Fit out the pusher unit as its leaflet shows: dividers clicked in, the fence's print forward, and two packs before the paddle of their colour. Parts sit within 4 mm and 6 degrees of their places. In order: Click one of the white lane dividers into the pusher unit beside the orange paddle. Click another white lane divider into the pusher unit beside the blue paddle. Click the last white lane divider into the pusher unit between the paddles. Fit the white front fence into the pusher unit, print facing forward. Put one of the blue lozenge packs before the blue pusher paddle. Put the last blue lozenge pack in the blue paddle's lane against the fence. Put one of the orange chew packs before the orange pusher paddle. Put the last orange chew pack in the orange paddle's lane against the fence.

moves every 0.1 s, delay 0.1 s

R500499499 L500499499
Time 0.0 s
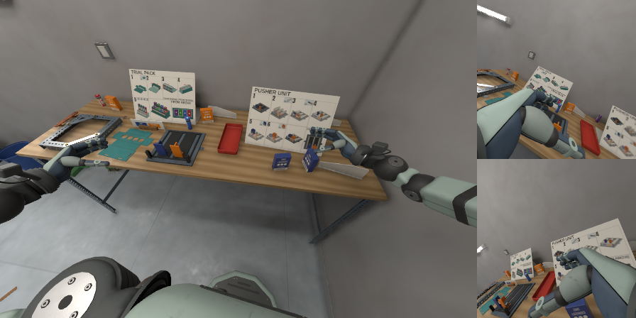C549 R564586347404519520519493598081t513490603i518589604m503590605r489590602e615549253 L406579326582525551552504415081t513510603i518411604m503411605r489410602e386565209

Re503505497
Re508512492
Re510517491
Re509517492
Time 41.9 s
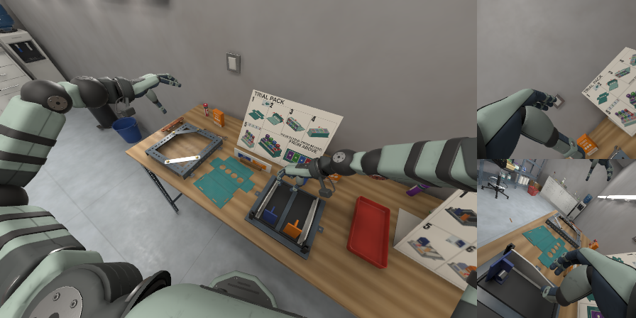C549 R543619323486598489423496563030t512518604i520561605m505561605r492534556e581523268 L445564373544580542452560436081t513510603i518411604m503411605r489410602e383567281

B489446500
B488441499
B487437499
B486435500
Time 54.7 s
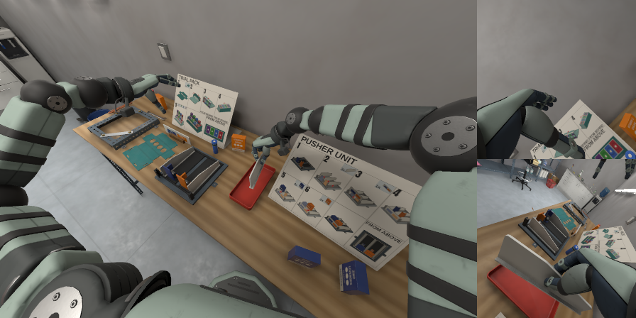C549 R520607343501599483417510555000t513532605i521543606m506545605r492536547e561525277 L444564373544580542452560436081t513510603i518411604m503410605r489410602e384567280

B501512500
B503521500
B504530500
B504538501
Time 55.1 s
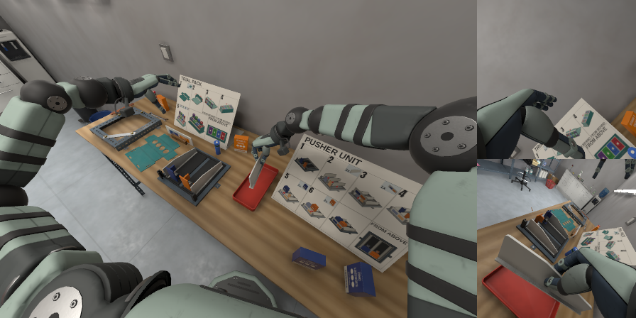C549 R519607343501599484417510555000t513532605i521543606m506545605r492536547e560526278 L444564374543580542452560436081t513510603i518411604m503410605r489410602e384567280

B505544501
B506549500
Rt505515494m498493497 B506553500
B506556500
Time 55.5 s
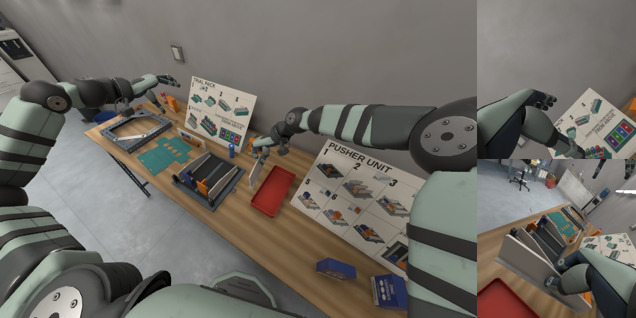C549 R520607343501599483417510555000t513532605i521543606m506545605r492536547e563526277 L444564373544580542452560436081t513510603i518411604m503410605r489410602e387567279

B506556501
Rm500495497 B507557501
B506554501
B506551500
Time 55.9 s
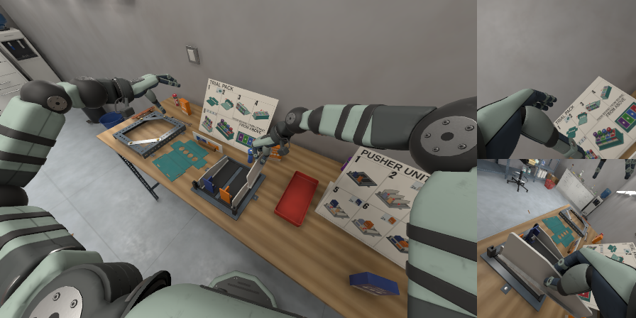C549 R520607343501599483417511555000t514532605i521543606m505545605r492536547e561525277 L444565373544580542452560436081t513510603i518411604m503411605r489410602e385567280

B505547500
B505542500
B504534501
B503526501
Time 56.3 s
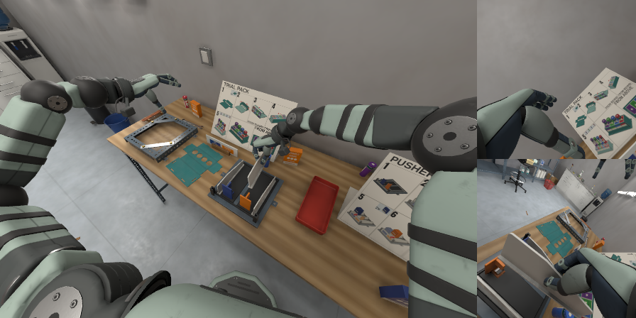C549 R521607342501599483417510555000t514532605i521543606m505545605r492536547e563525276 L445564373544580542452560436081t513510603i518411604m503411605r489410602e387567279

B502518500
B501509499
hold
hold
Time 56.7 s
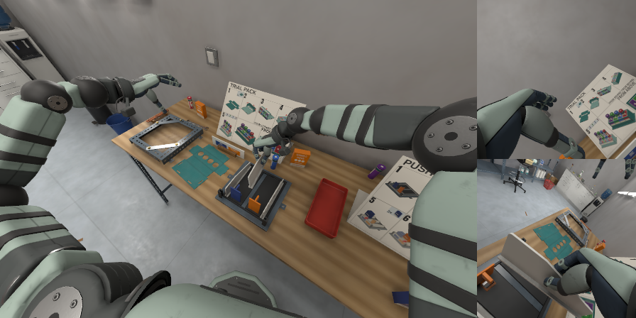C549 R521607342501599483417510555000t514532605i521543606m505545605r492536547e562525277 L445565373544580542452560436081t513510603i518411604m503411605r489410602e386567280

hold
Rt503515495
hold
hold
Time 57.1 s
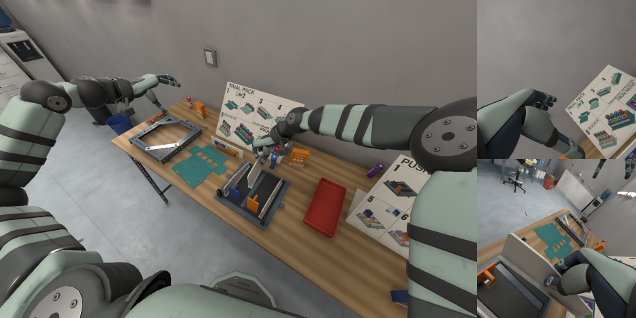C549 R520607343501599483417510555000t514532605i521543606m505545605r492536547e560525278 L444564373544580542452560436081t513510603i518411604m503410605r489410602e384567280

hold
R502499498
hold
hold
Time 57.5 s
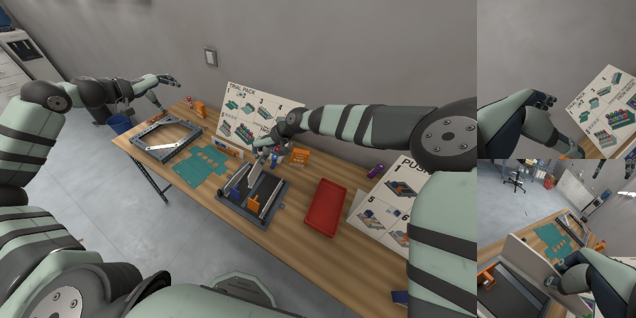C549 R520607343501599483417510555000t514532605i521543606m505545605r492536547e560525277 L444564373544580542452560436081t513510603i518411604m503411605r489410602e384567280

R500505499500501500500
R501513500500502501500
R502527500500503502500
R502542500501505503500
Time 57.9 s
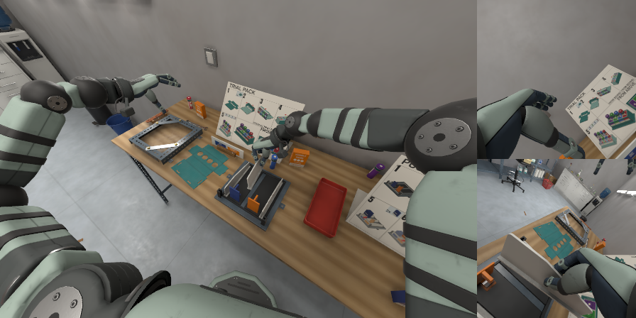C549 R520611343500599483418510557000t514532605i521543606m505545605r492536547e561527279 L444564373544580542452560436081t513510603i518411604m503410605r489410602e385567280

R502548499501506503500
R502545499500504503500
R501537498500502502500
R500525498
